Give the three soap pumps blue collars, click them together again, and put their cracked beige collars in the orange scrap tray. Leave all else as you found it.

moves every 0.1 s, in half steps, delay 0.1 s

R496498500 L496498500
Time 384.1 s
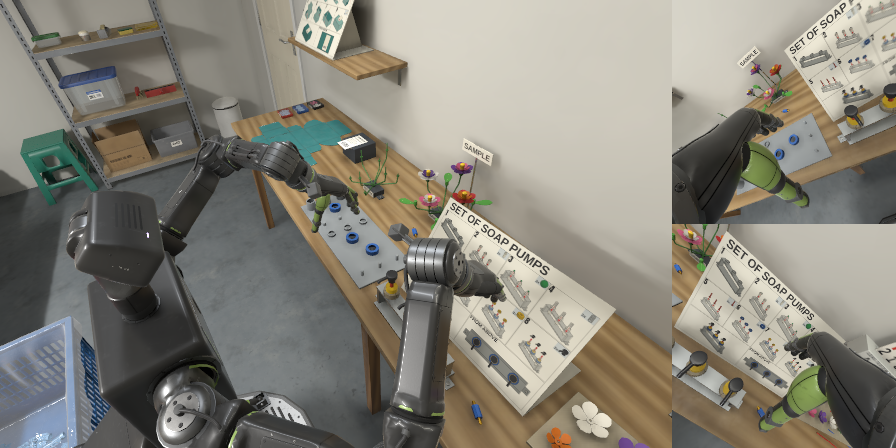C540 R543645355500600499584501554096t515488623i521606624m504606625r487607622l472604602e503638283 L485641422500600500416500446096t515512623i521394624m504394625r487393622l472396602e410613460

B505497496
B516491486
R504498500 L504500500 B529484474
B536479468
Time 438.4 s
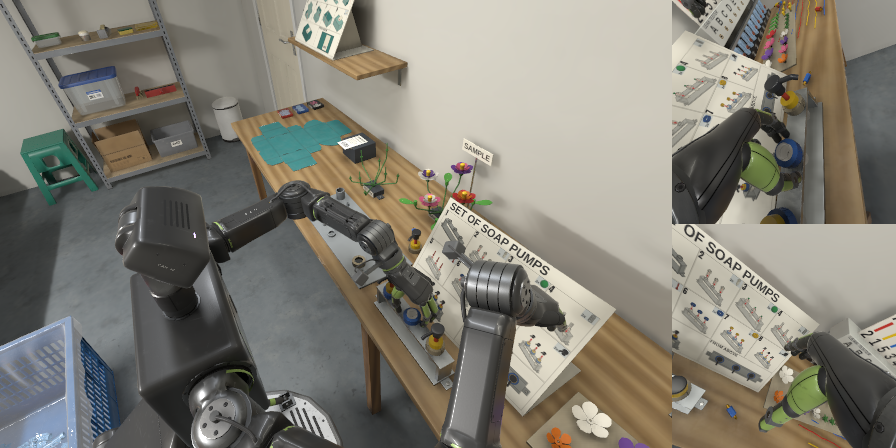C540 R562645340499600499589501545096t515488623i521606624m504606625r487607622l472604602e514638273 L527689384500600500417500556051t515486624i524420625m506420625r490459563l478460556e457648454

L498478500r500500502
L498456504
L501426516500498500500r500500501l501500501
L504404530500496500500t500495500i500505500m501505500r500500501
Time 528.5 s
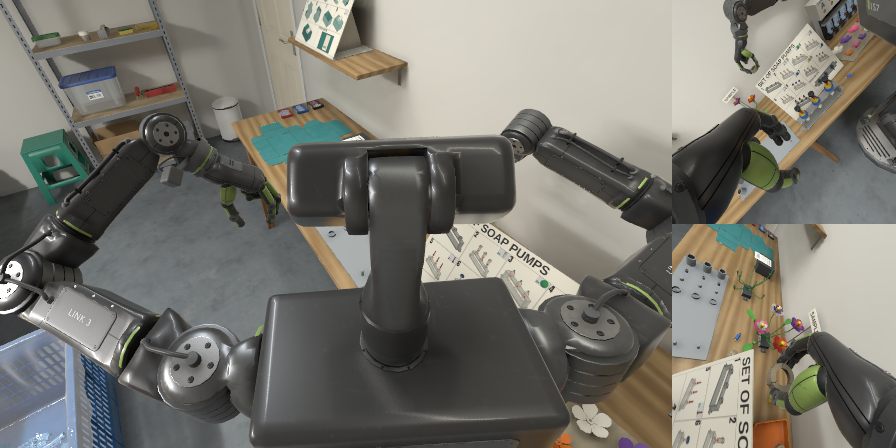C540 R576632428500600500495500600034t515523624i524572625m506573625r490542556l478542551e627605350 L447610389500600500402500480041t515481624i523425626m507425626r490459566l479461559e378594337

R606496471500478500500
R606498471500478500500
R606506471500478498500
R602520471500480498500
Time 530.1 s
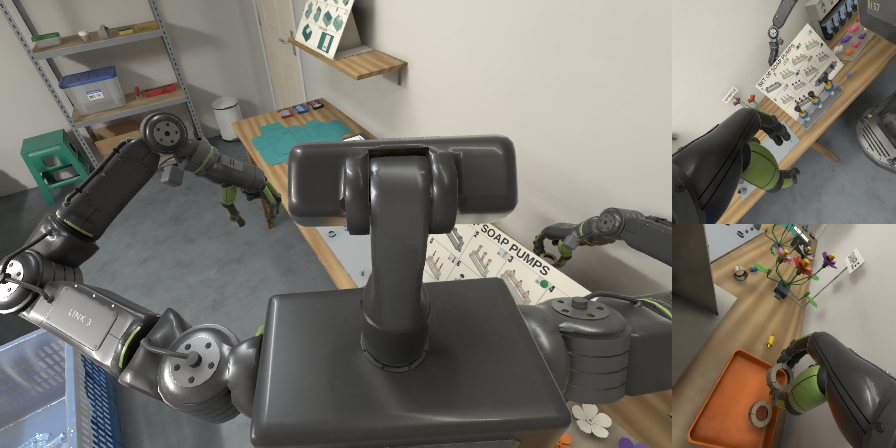C540 R622687416500600500465500593034t515523624i524572625m506573625r490542556l478542551e637611325 L447610389500600500402500480041t515481624i523425626m507425626r490459566l479461559e378594337

R498522498
R498510498
hold
hold
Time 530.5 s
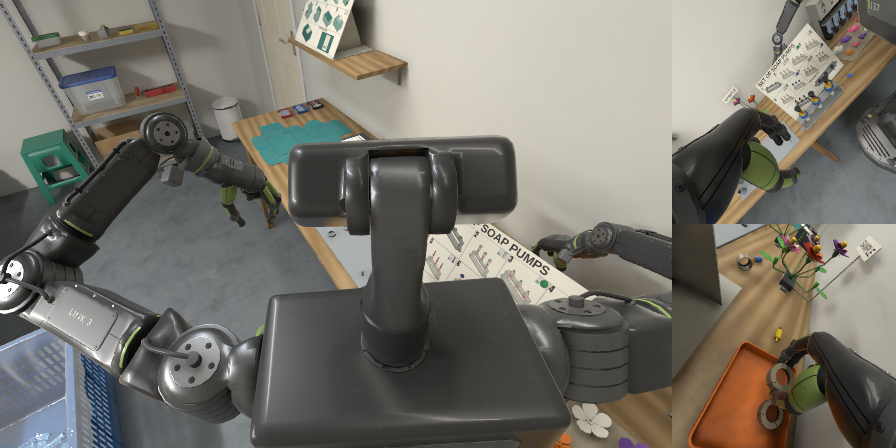C540 R622694416500600500465500594034t515523624i524572625m506573625r490542556l478542551e636613327 L447610389500600500402500480041t515481624i523425626m507425626r490459566l479461559e378594337

hold
hold
R498496498
R496496500
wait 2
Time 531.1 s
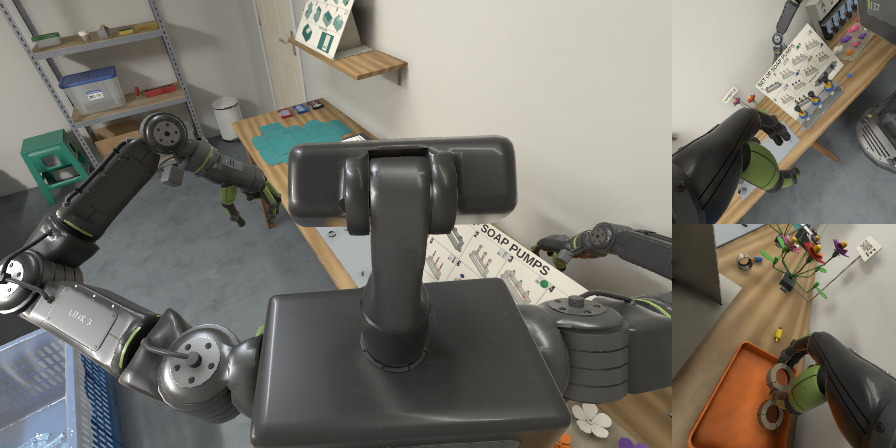C540 R621694416500600500465500594034t515523624i524572625m506573625r490542556l478542551e636613327 L447610389500600500402500480041t515481624i523425626m507425626r490459566l479461559e378594337

hold
R498510494
R499526492
R498538494
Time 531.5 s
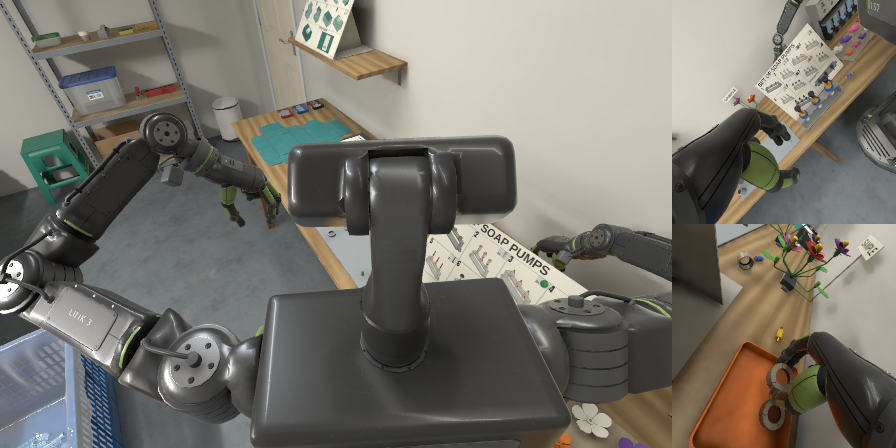C540 R621695416500600500465500594034t515523624i524572625m506573625r490542556l478542551e636614327 L447610389500600500402500480041t515481624i523425626m507425626r490459566l479461559e378594337

R498544494
R498536496
R500524498
R498516498
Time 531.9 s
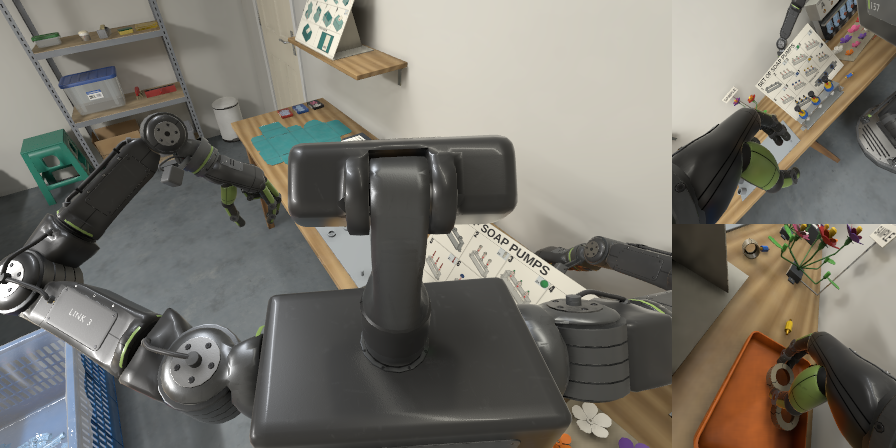C540 R621704415500600500465500594034t515523624i524572625m506573625r490542556l478542551e635617329 L447610389500600500402500480041t515481624i523425626m507425626r490459566l479461559e378594337

R498512498
R500506498
R500502498
hold
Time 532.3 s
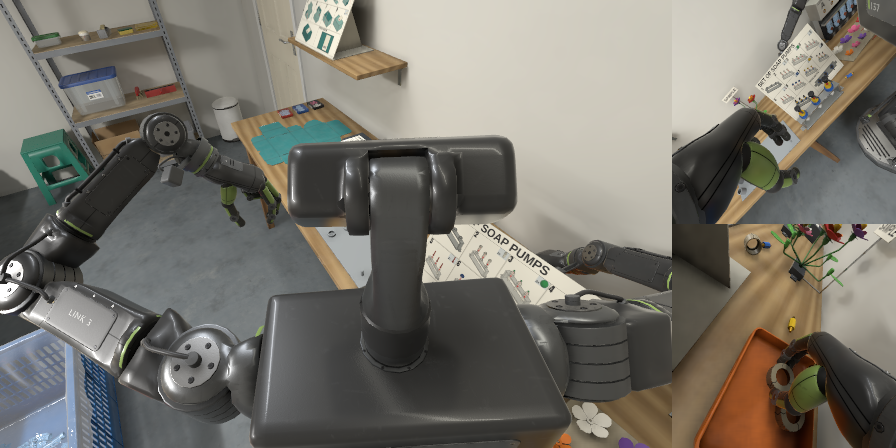C540 R621707415500600500465500594034t516523624i524572625m507573625r490542556l478542551e634619330 L447610389500600500402500480041t515481624i523425626m507425626r490459566l479461559e378594337

R498500498
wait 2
R498498498
R498496498t502517496i499492499m499492498
Rt501506499i500497500m500497500
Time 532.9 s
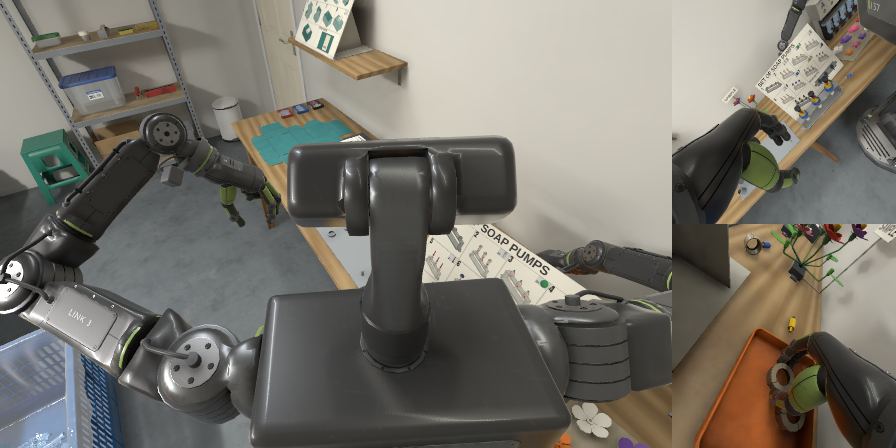C540 R621707415500600500465500594034t515523624i524572625m507573625r490542556l478542551e634619330 L447610389500600500402500480041t515481624i523425626m507425626r490459566l479461559e378594337

R500496498500498500500t500499500i500501500m500501500
Rt500497500i500503500m501503500
R500498498500500500500t500495500i500505500m500505500
Rm500504500
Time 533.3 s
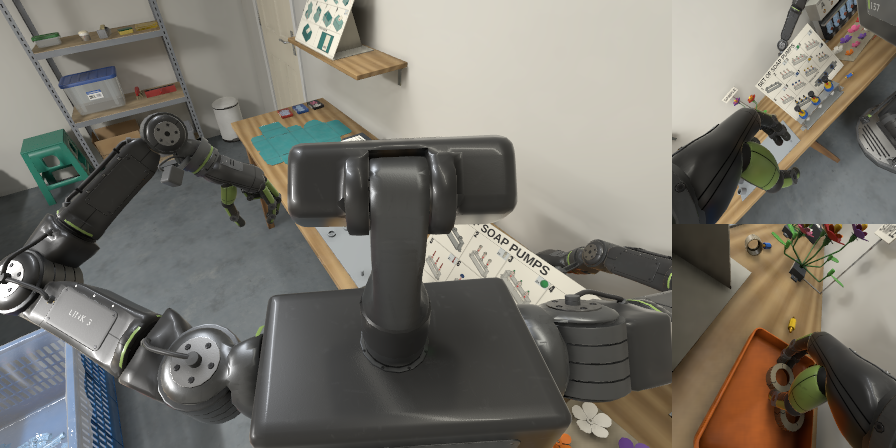C540 R621706415500600500464500593038t516521624i524574626m506575625r490542556l478542551e634619330 L447610389500600500402500480041t515481624i523425626m507425626r490459566l479461559e378594337

Ri500502500
hold
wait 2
R498494500
R498478500
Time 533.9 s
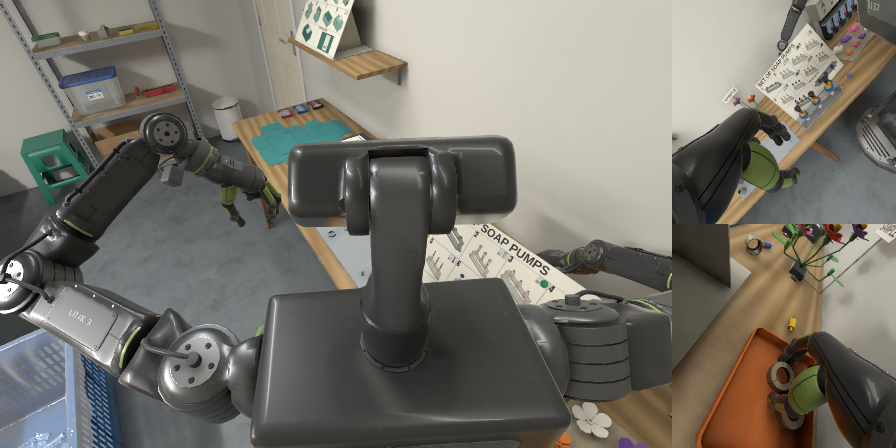C540 R621706415500600500464500593046t516518624i524578626m506579625r490542556l478542551e634619330 L447610389500600500402500480041t515481624i523425626m507425626r490459566l479461559e378594337

R498454498
R500422498t500498500m500498500r500498502l500499501
R500398500r500498506l501498505
R500384498m500499500l500499503
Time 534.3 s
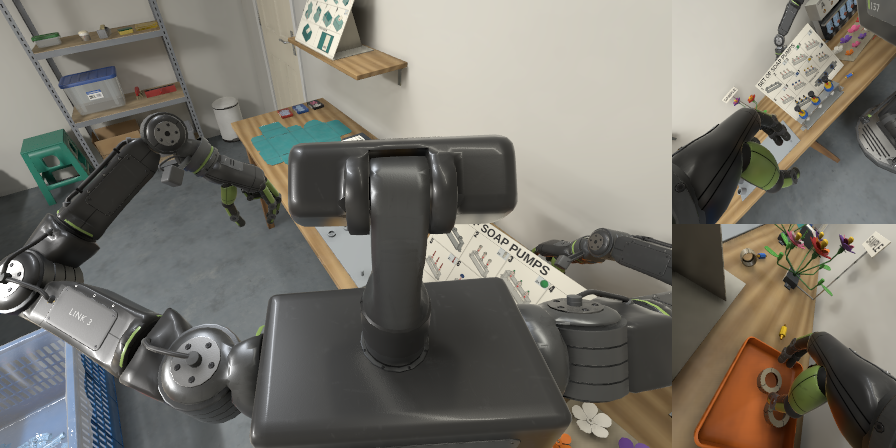C540 R621695415500600500464500593046t516517624i524578626m506578625r490541557l478542552e636615327 L447610389500600500402500480041t515481624i523425626m507425626r490459566l479461559e378594337

R498382498l501498505
R498382500t499500500r500500502l500500503
R496384500r500500502
R486386501500504500500r500500502l500500502
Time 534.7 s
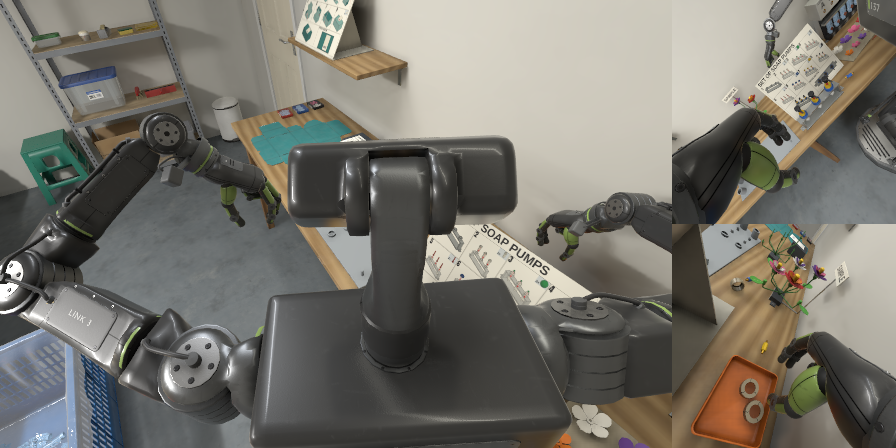C540 R621670415500600500464500593047t515516624i524578626m506578625r490540563l478540557e638607321 L447610389500600500402500480041t515481624i523425626m507425626r490459566l479461559e378594337

R470390506500506500500r500500502
R447400510500508500500r500500502
R425414515500512502500r500500502l501500501
R408432520500516500500e491498547
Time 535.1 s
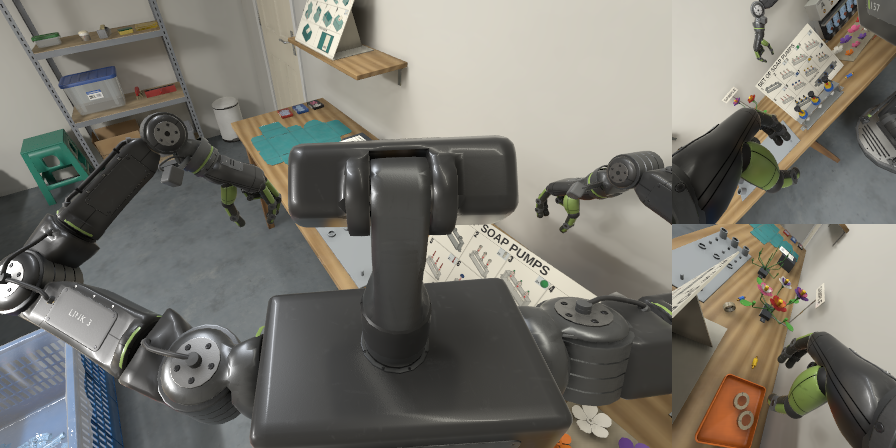C540 R613648417500600501469499595047t515516624i524578626m506578625r490540565l478540559e638605321 L447610389500600500402500480041t515481624i523425626m507425626r490459566l479461559e378594337

R398448523500516500500l501499501e486500559
R392460523500518500500e479498571
R390466523500518502500
R390466523500518502500
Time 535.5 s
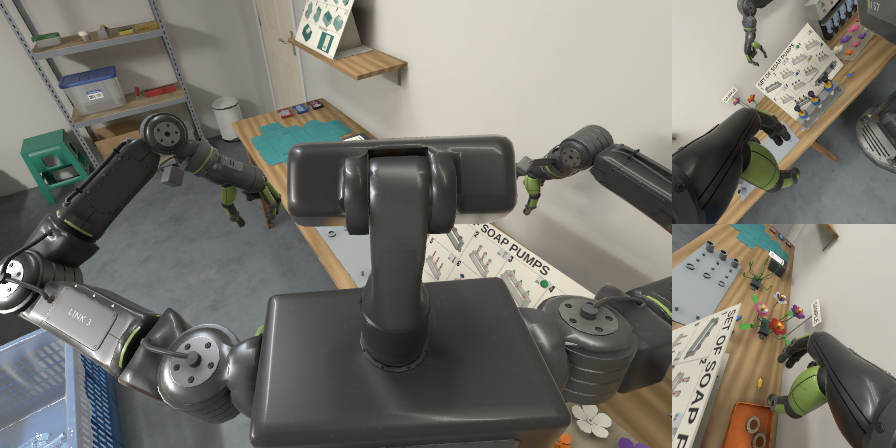C540 R591638422500600500481500598047t515516624i524578626m506578625r490540566l479539560e635605333 L447610389500600500402500480041t515481624i523425626m507425626r490459566l479461559e378594337

R390468521500518502500
R390468521500518500500
R390468523500518500500
R390468523500518500500
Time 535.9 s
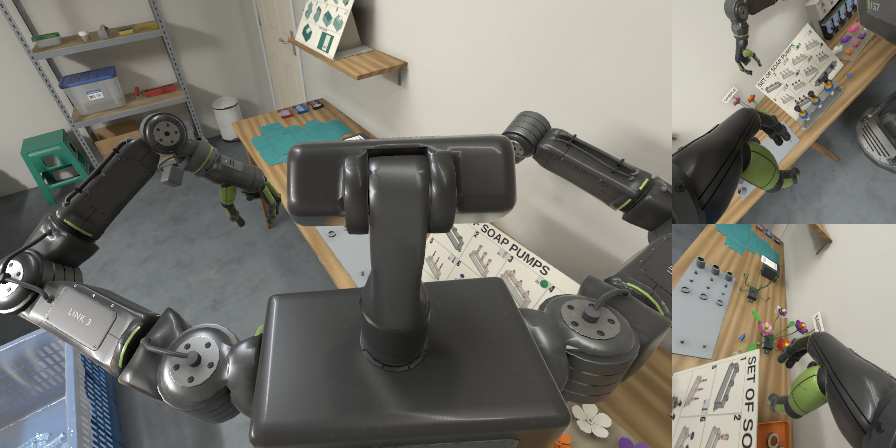C540 R568631428500600500494500600047t515516624i524578626m506578625r490540566l479539560e626604351 L447610389500600500402500480041t515481624i523425626m507425626r490459566l479461559e378594337

R390468521500518500500e420476583
R390472521500518500500
R396482521500518500500
R411512516500514500500
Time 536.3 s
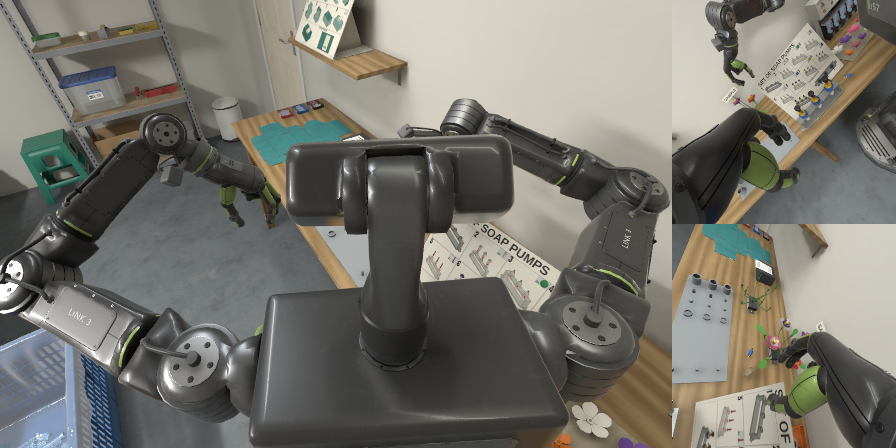C540 R545626433500600500508500600047t515516624i524578626m506578625r490540566l479539560e609600370 L447610389500600500402500480041t515481624i523425626m507425626r490459566l479461559e378594337

R433542512500510500500
R464550506502506502500
R488540501
R500526498500500500500
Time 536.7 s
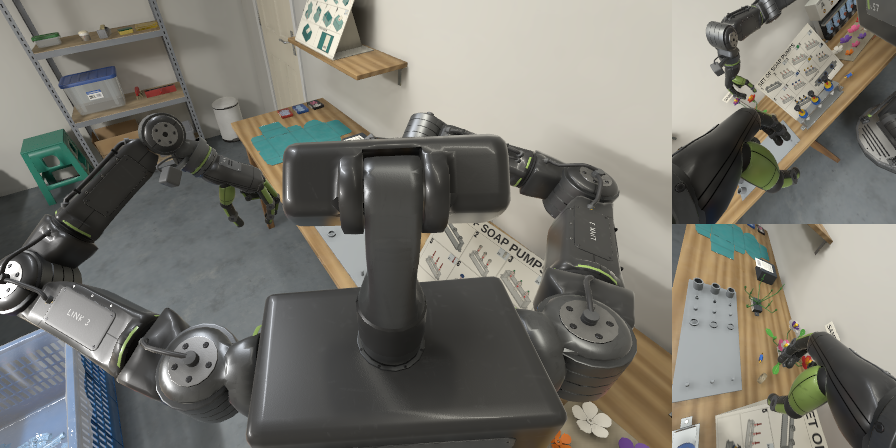C540 R532634436500600500515500599047t515516624i524578626m506578625r490540566l479539560e596602378 L446610389500600500402500480041t515481624i523425626m507425626r490459566l479461559e378594337

R502512498
hold
hold
hold
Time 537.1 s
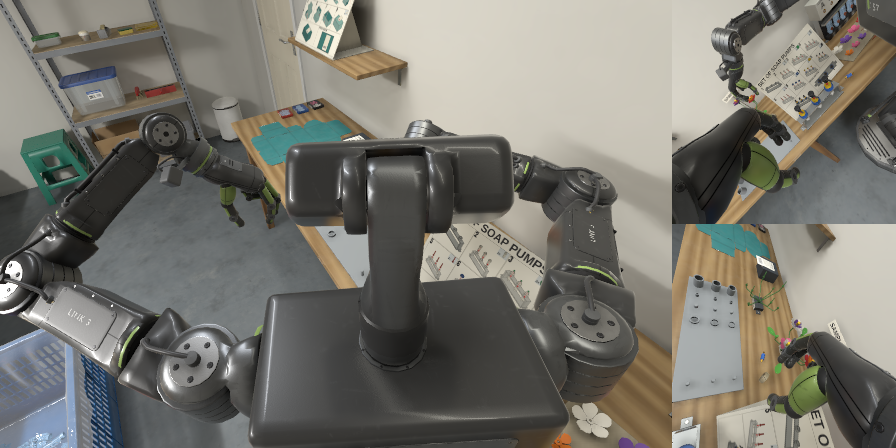C540 R532636436500600500515500599047t515516624i524578626m506578625r490540566l479539560e596604378 L447610389500600500402500480041t515481624i523425626m507425626r490459566l479461559e378594337

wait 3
R504498496
R506500496
hold
hold
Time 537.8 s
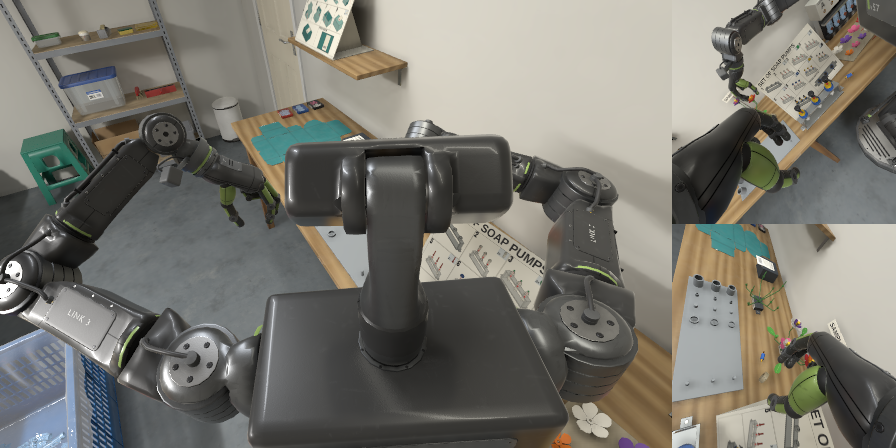C540 R533636436500600500515500599047t515516624i524578626m506578625r490540566l479539560e596604378 L447610389500600500402500480041t515481624i523425626m507425626r490459566l479461559e378594337

hold
Rt500499500i499502500m500499500
Rt500493501i498508501m499491497
Rt500483501i495518501m499474480
Rt500477499i494520499m499468460
Rt501479498i494519497m500478460
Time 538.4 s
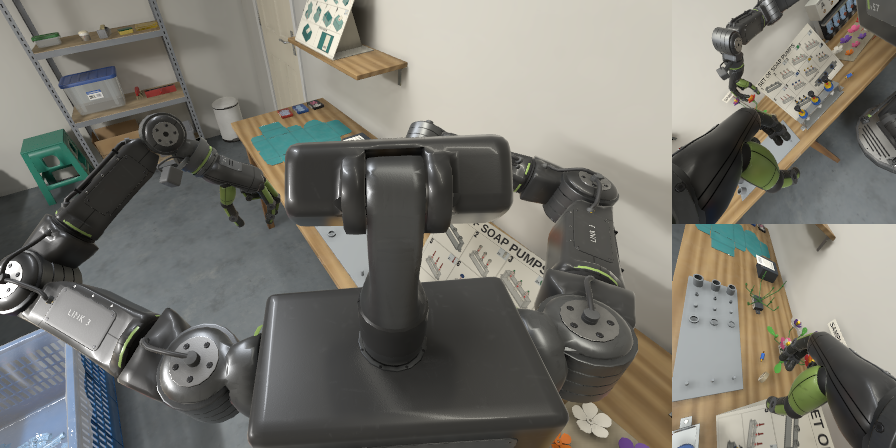C540 R533637436500600500515500599053t515509625i522587627m506566620r490540566l479539560e596604378 L447610389500600500402500480041t515481624i523425626m507425626r490459566l479461559e378594337

Rm500492474
Ri498506498m501499488
Rm501499493
hold
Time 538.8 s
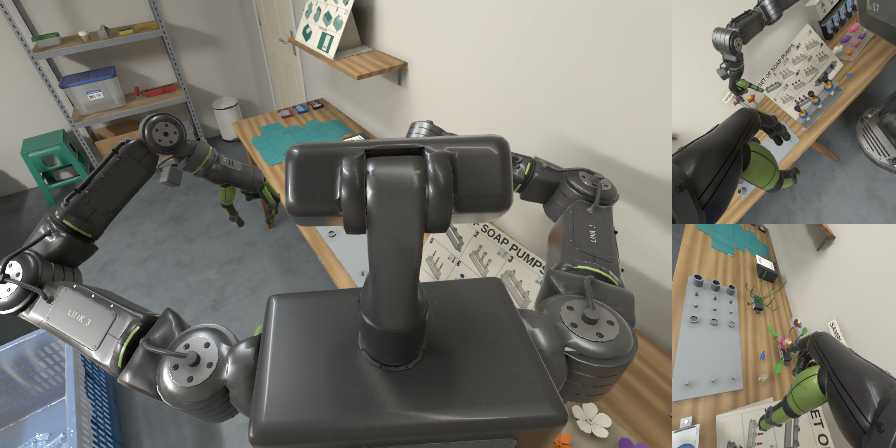C540 R533636436500600500515500599071t515488623i516606624m505544579r490540566l479539560e596604378 L447610389500600500402500480041t515481624i523425626m507425626r490459566l479461559e378594337

B504502496
B514506485
B527511470
B537515458
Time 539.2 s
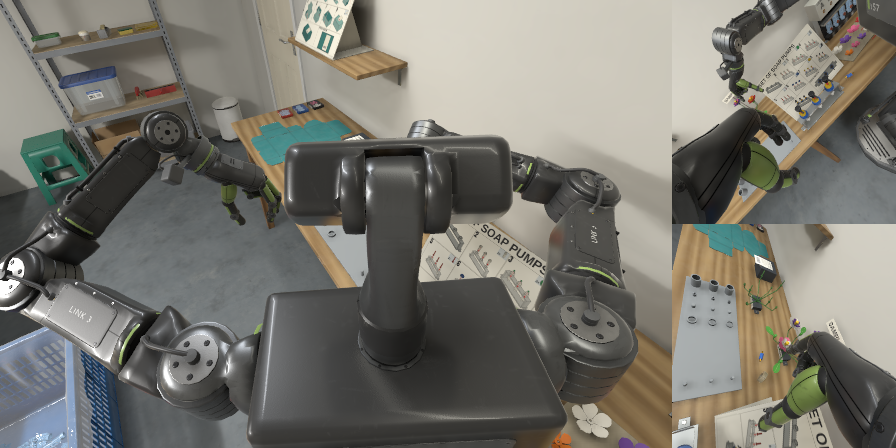C540 R534636436500600500516500599070t516488623i516603625m506543575r490540566l479539560e596604379 L448610391500600500402500482041t515481624i523425626m507425626r490459566l479461559e378594341

B541516454
B537515458
B527511470
B513506485
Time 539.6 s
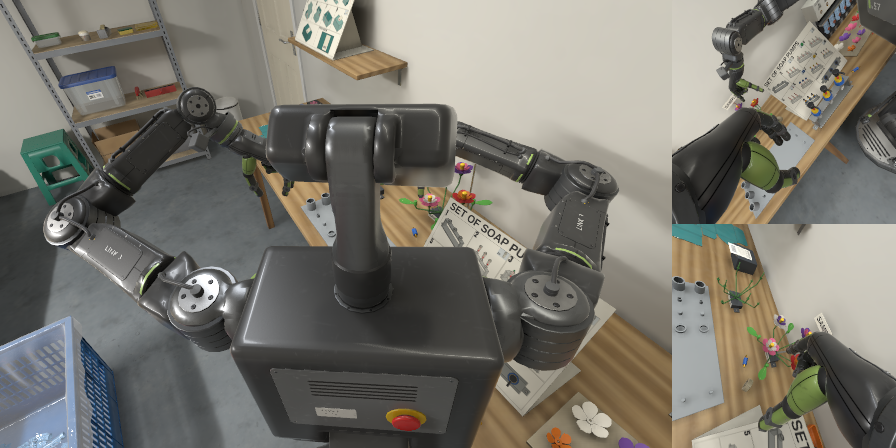C540 R545637451500600499529501596070t516488623i516603625m506543575r490540566l479539560e600604383 L453611417500600499400500495041t515481624i523425626m507425626r490459566l479461559e379594373

hold
hold
hold
hold
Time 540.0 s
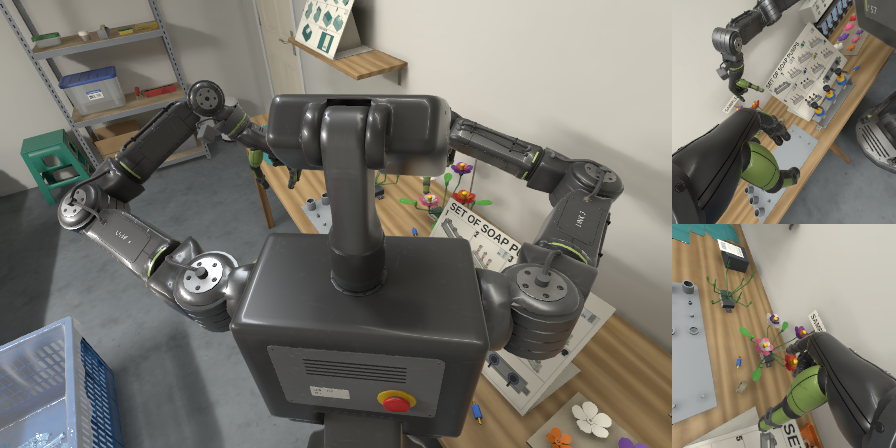C540 R548636450500600500531500595070t516488623i516603625m506543575r490540566l479539560e601604383 L455610418500600500400500497041t515481624i523425626m507425626r490459566l479461559e378594379

hold
hold
hold
hold
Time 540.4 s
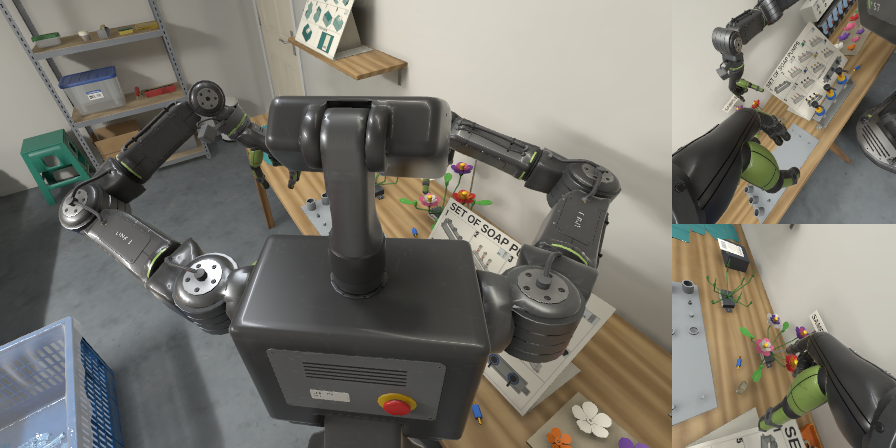C540 R548637452500600499531501595070t516488623i516603625m506543575r490540566l479539560e600604383 L455611420500600499400500497041t515481624i523425626m507425626r490459566l479461559e379594380

hold
hold
hold
hold
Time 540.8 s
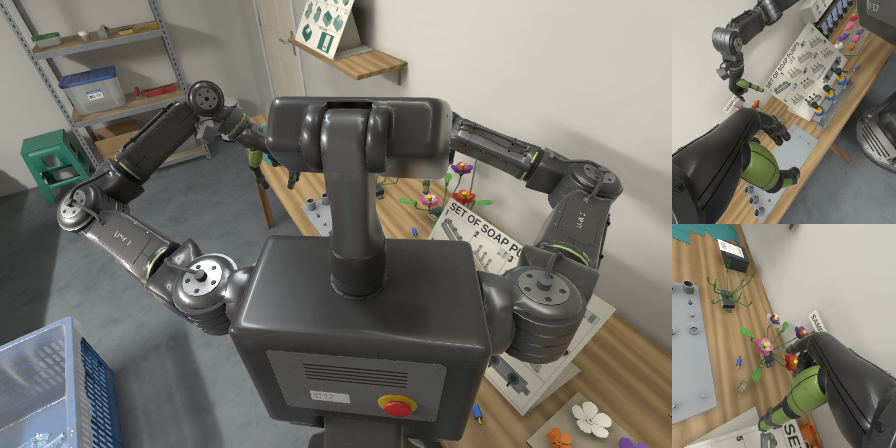C540 R548636451500600500531500595070t516488623i516603625m506543575r490540566l479539560e600604383 L455610419500600500400500497041t515481624i523425626m507425626r490459566l479461559e379594380

hold
hold
hold
hold
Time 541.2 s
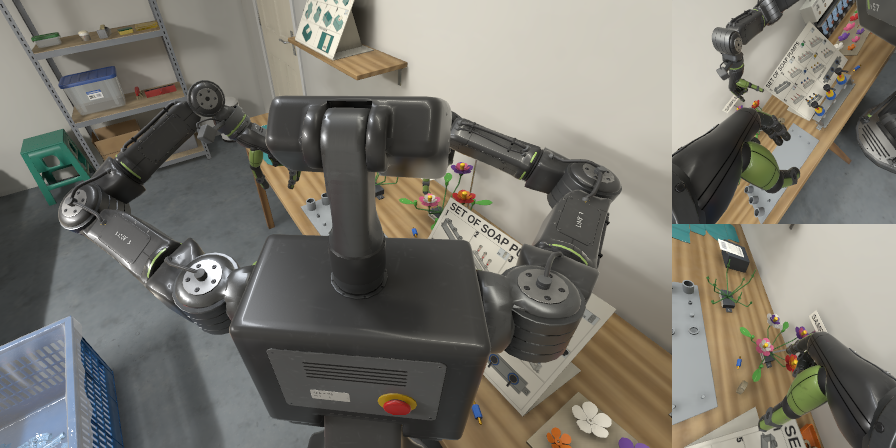C540 R548637451500600500531500595070t516488623i516603625m506543575r490540566l479539560e600604383 L455610419500600500400500497041t515481624i523425626m507425626r490459566l479461559e379594380

hold
hold
hold
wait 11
R496512502498502494500t499511502i499493501
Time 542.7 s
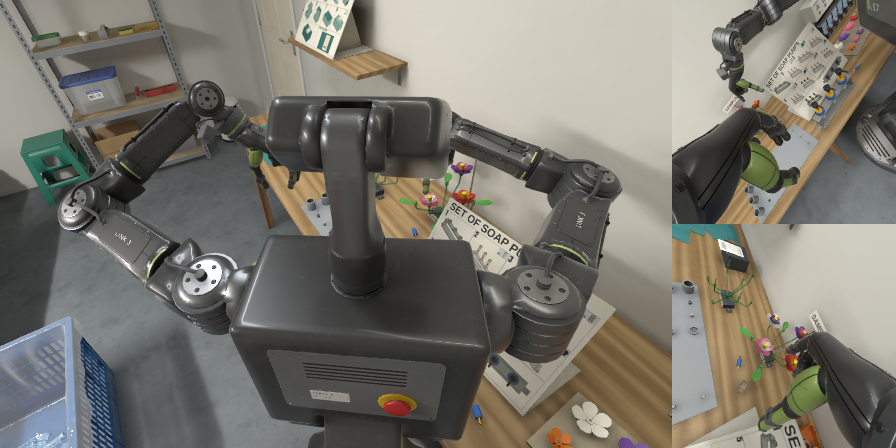C540 R548636451500600500531500595070t516488623i516603625m506543575r490540566l479539560e600604383 L455610419500600500400500497041t515481624i523425626m507425626r490459566l479461559e379594380

R490528505499504488500t499516502i499488501
R479550509497506478500t500515501i500489500
R471566514496506470500t500510500
R467576516494508466500t500508499i500493499
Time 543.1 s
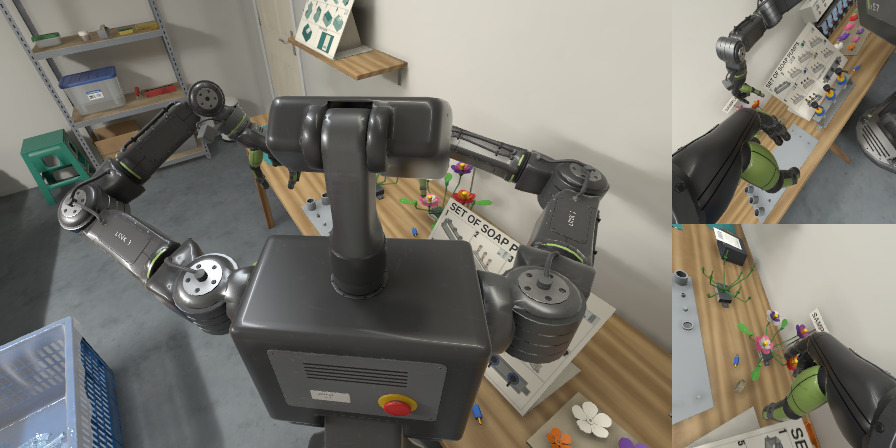C540 R546643453509600498534499594050t515502625i515591626m506543575r490540566l479539560e595606387 L455610419500600500400500497041t515481624i523425626m507425626r490459566l479461559e379594380

R467580516494508466500t500503500i500497500m500500499
R471582514496508466500t500510499i500489500m500500497r500501498l500501498
R477584512496508466500t500502500i500497500m500500499r501500500l500501500e412530524
R487576509496506470500t501511499i501489499m500500499r500500498l500500498e419528519
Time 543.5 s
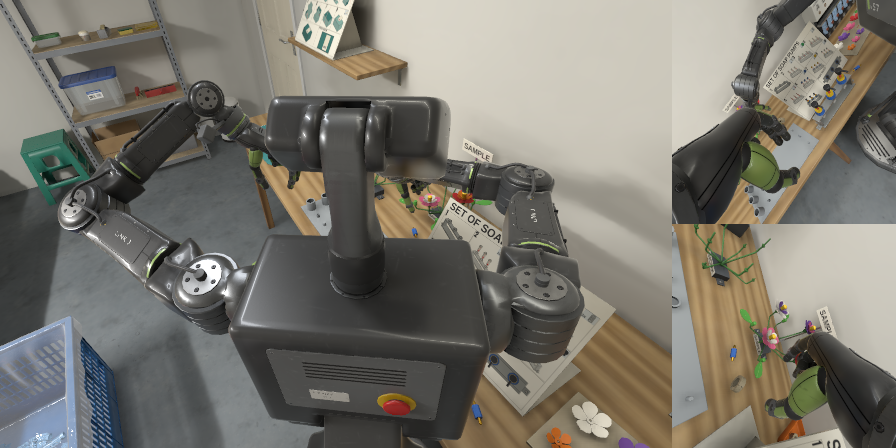C540 R540658456531595493538495592041t515509625i515586626m506543574r490540566l479539560e578612395 L455610420500600500400500497041t515481624i523425626m507425626r490459566l479461559e379594380

R496566506498504474500t500497500i500502500m500500502r500500501l500500501
R502562504497504478500i500503500
R504560502497504480500
R508558501497502482500
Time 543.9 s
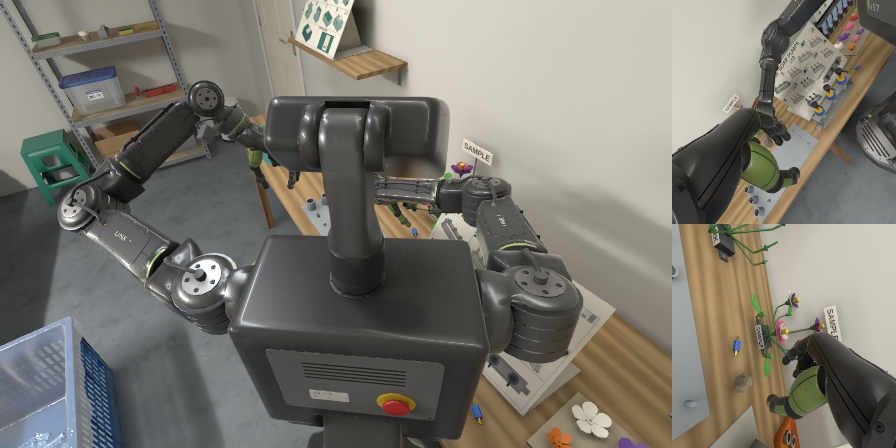C540 R539675459552584488540488591034t515513624i515581625m506543574r490540566l479539559e563618397 L455610419500600500400500497041t515481624i523425626m507425626r490459566l479461559e379594380

R510558499497502482500
R512558499497502482500e453554485
R512556497497502484500e453562479
R512548495499502486500e457552479
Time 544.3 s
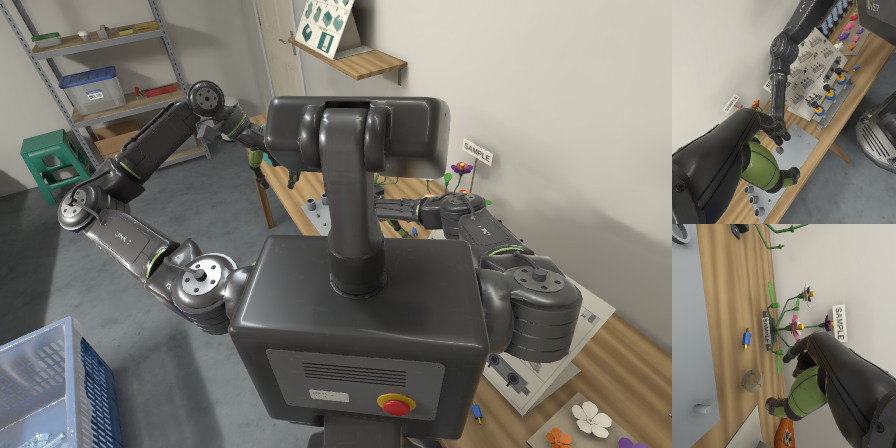C540 R541688460563576484540485590038t515510624i515583625m506543574r490540566l478539560e553628395 L455610419500600500400500497041t515481624i523425626m507425626r490459566l479461559e379594380

R510536497499500488500e463538481
R508522499e473528490
R504510496500500498500
hold
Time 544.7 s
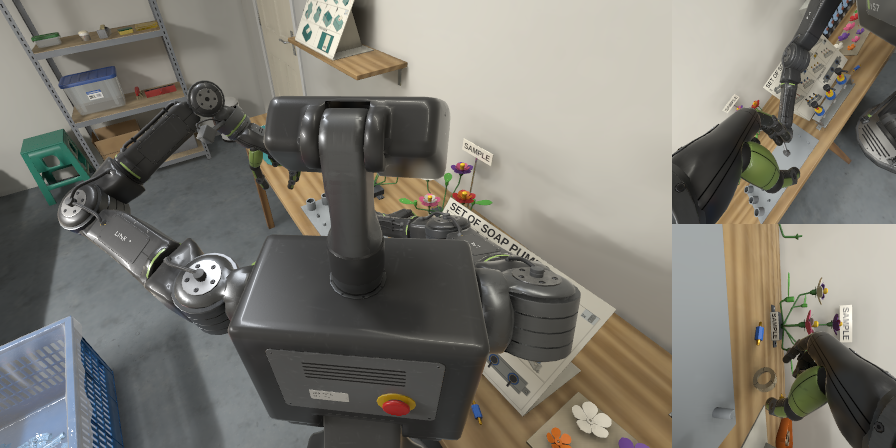C540 R543696460569570483540483590038t515510624i515583625m506543575r490540566l478539560e546636391 L455610419500600500400500497041t515481624i523425626m507425626r490459566l479461559e379594380

hold
R502498498
hold
hold
R510506499500498500500t500502500i500499500
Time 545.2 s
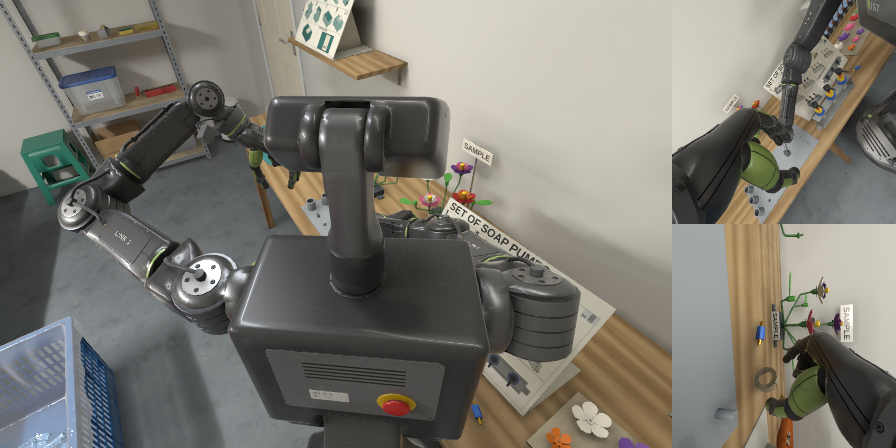C540 R543697460569570483540483590038t515510624i515583625m506543575r490540566l478539560e546637391 L455610419500600500400500497041t515481624i523425626m507425626r490459566l479461559e379594380

R520514501500496500500
R526520500500496500500e513522491
R524520498500496500500
R522520494
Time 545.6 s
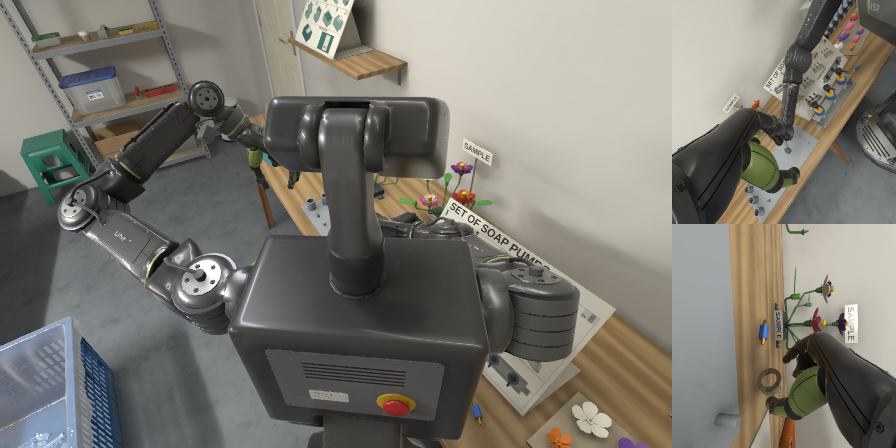C540 R547700460570570484538483591036t515512624i515582625m506543575r490540566l478539560e548639390 L455610419500600500400500497041t515481624i523425626m507425626r490459566l479461559e379594380

R522516494
R518514493
R514510495
R510506497
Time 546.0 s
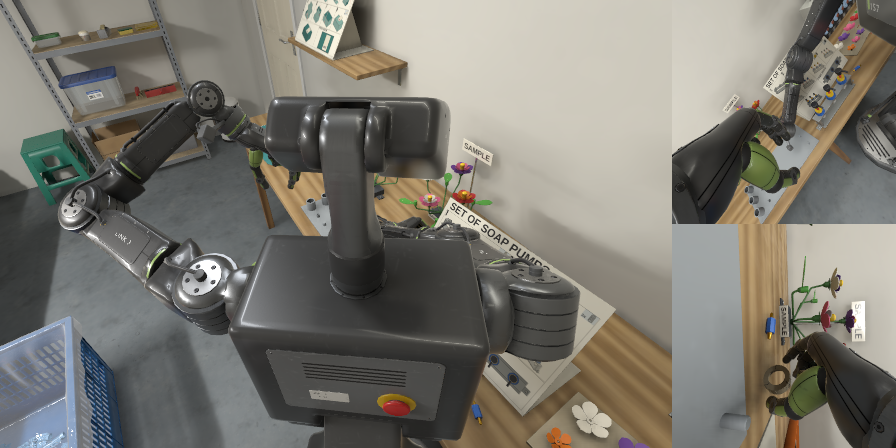C540 R550704459570570485537483591036t515512624i515582625m506543575r490540566l478539560e551642389 L455610419500600500400500497041t515481624i523425626m507425626r490459566l479461559e379594380

R506502496
hold
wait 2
R502498496t500501500i500498500
Rt500506500i500494500m500500498r500500499l500500499
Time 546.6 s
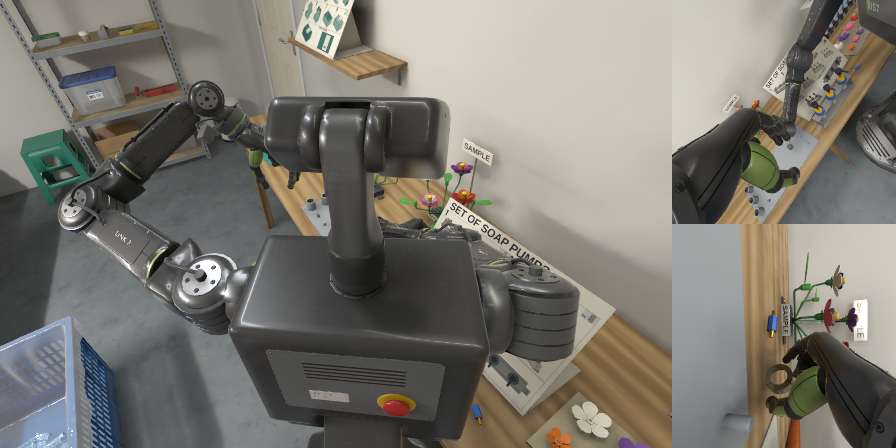C540 R551705459570570485537483591036t515512624i515582625m506543575r490540566l478539560e552642389 L455610419500600500400500497041t515481624i523425626m507425626r490459566l479461559e379594380

Rt500510500i500490500m499500500r500499500l500499500
R500498496t500511500i500488500m499500500
Rt500510500i500490500m500500501r500500501
Rt500502499i500496499r500501500l501500500
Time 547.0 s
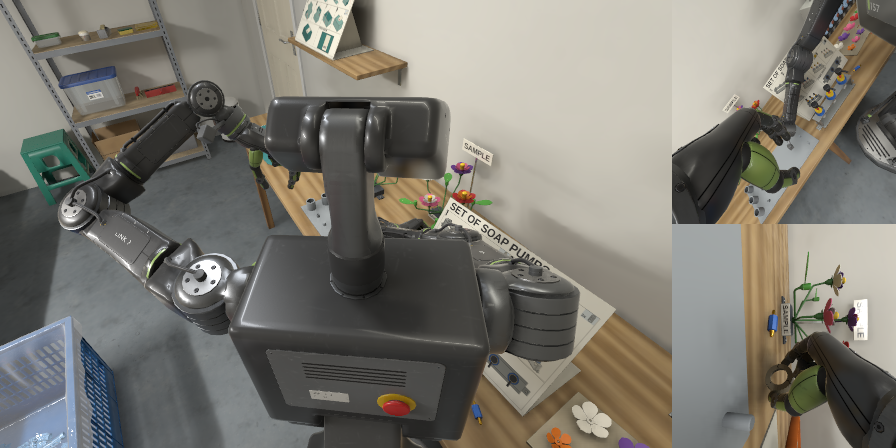C540 R552705459570570485537483591024t515520624i515574626m506543574r490540566l478539559e552643389 L455610419500600500400500497041t515481624i523425626m507425626r490459566l479461559e379594380

Rt501506499i501491498m501500497r500501498l501501498
R502498498t501512497i502486496r500500497
Ri501488497m500500497r500500497l501500497
R500496498t501515497i501486497m500500497r500500497l501500497
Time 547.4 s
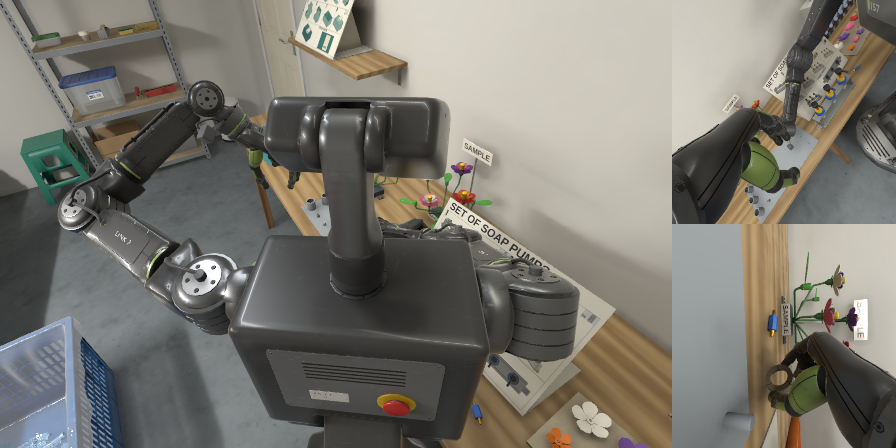C540 R552705459570570485537483591022t515520624i515572625m507543571r490540564l479540558e552643389 L455610419500600500400500497041t515481624i523425626m507425626r490459566l479461559e379594380

R492488499m500500497r500500497
R484480501m500500497r500500497l500500498
R478474503i502486497m500500497r500500497l500500498
R476470502
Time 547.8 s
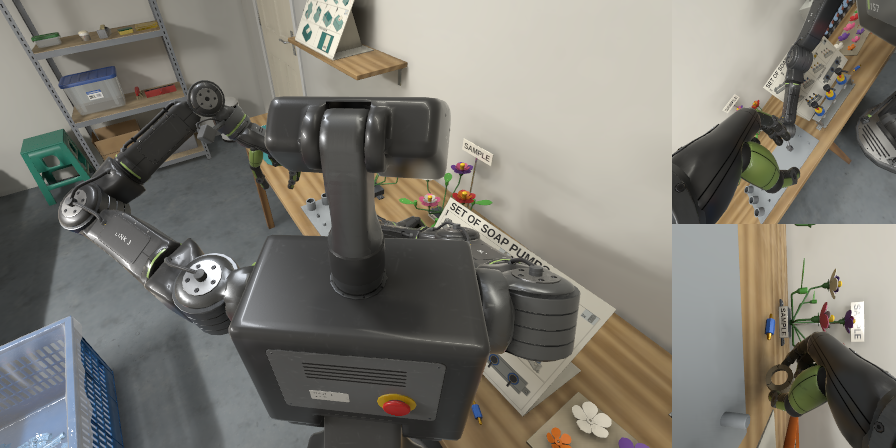C540 R549703460570570485537483591022t515521624i514572625m507543568r490540561l479539555e551642389 L455610419500600500400500497041t515481624i523425626m507425626r490459566l479461559e379594380

R476466500500500502500m500500497r500501497l500501498
R478464499500498506500
R484456495499498512500
R488452493497498516500m500501498r499501498l500501499
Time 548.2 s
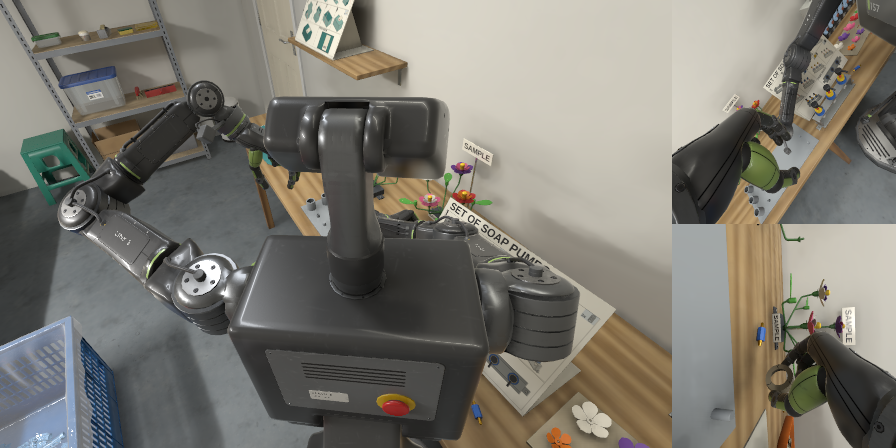C540 R543696460568572485536484592022t515521624i515572625m507543565r490541558l479540553e550639390 L455610419500600500400500497041t515481624i523425626m507425626r490459566l479461559e379594380

R493460491497500514500
R495468492499500510500
R496480494499500508500m500501499r500502499l500501499
R500490496
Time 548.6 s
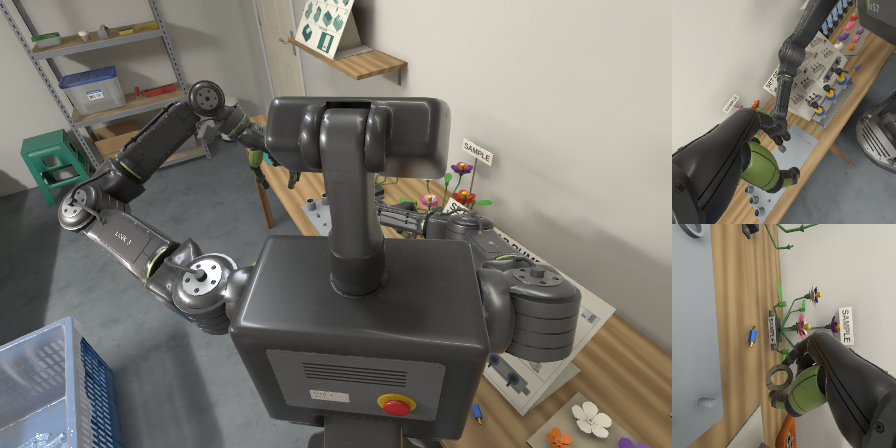C540 R541689459562577485537488592022t515521624i515572625m507544563r490542556l478541552e557636392 L455610419500600500400500497041t515481624i523425626m507425626r490459566l479461559e379594380

hold
R502496498
hold
hold
Re496492504
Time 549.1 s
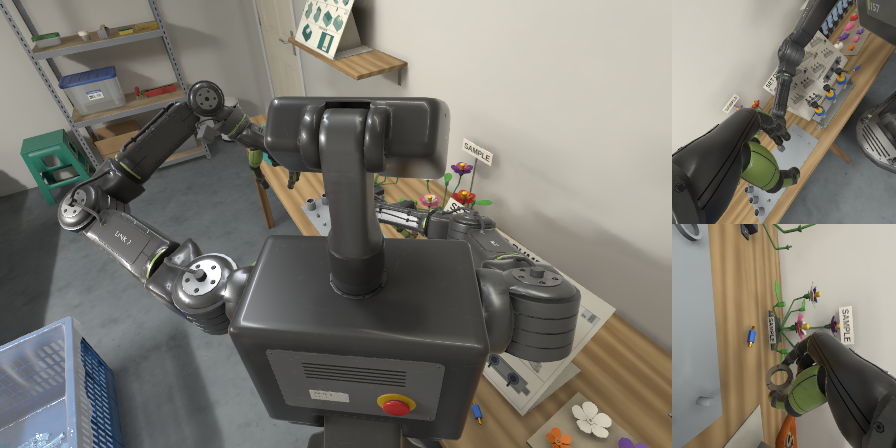C540 R541688459560578485537489592023t515521624i515572625m507545562r490543556l478542551e558635392 L455610419500600500400500497041t515481624i523425626m507425626r490459566l479461559e379594380

Re500482506
Re497476510
R500498498e495474510
Re495476508
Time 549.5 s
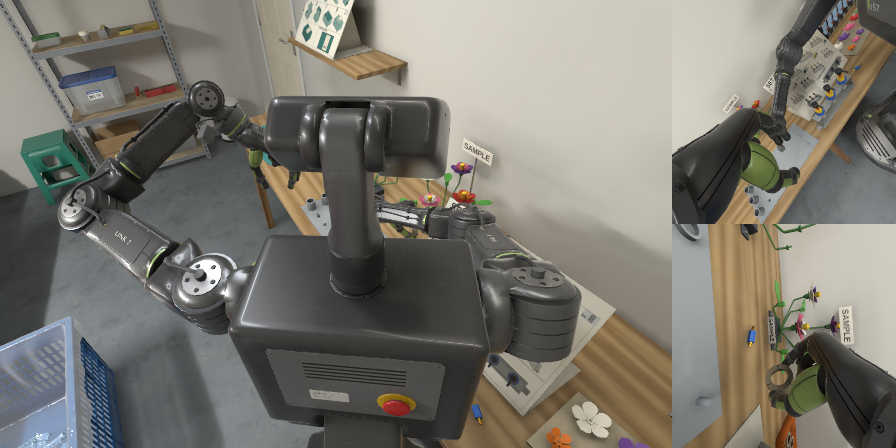C540 R541688459560578485537489592023t515521624i515572625m507545562r490543556l478542551e558632393 L455610419500600500400500497041t515481624i523425626m507425626r490459566l479461559e379594380

hold
hold
hold
R500494496500498502500
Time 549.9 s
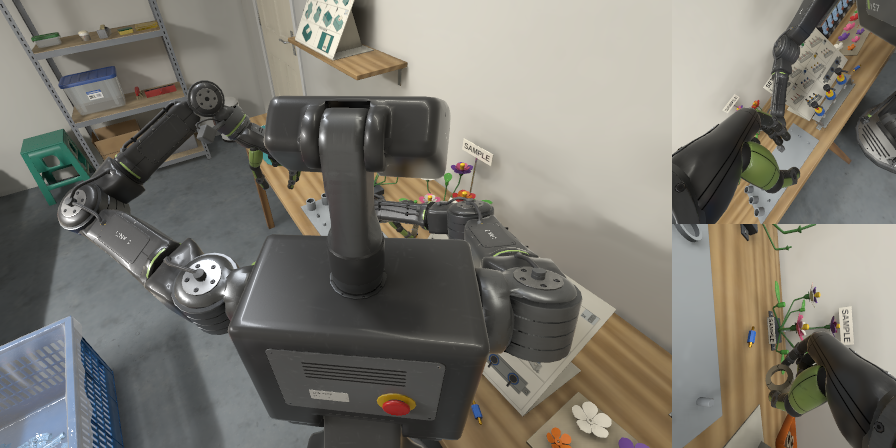C540 R541688459560578485537489592023t515521624i515572625m507545562r490543556l478542551e558629394 L455610419500600500400500497041t515481624i523425626m507425626r490459566l479461559e379594380

R496478498500496506500
R488456499501496510500
R478428499501492518500
R468406498498488524500e531450510
